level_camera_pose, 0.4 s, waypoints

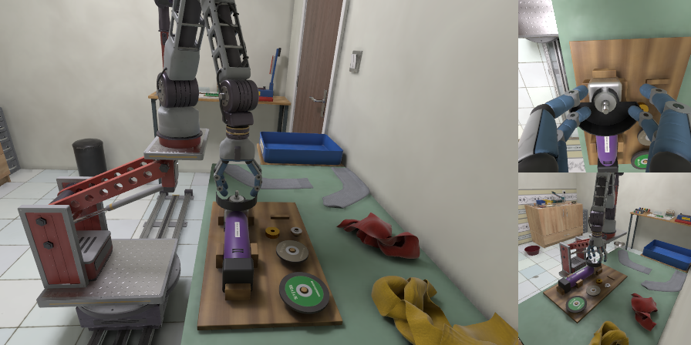R -40 360 688, 1 100 -1, 100 -1 8, 74, tips 19 -31 146, 18 59 147, -18 45 147, -18 -30 147. Camera 469, 3 41 91, 100 -6 0
R490590422501600499600499508074t500500500i500500500m500500500r500500500

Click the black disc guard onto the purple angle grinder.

R490595422501600498600499507058i500482500m500488500r500499500
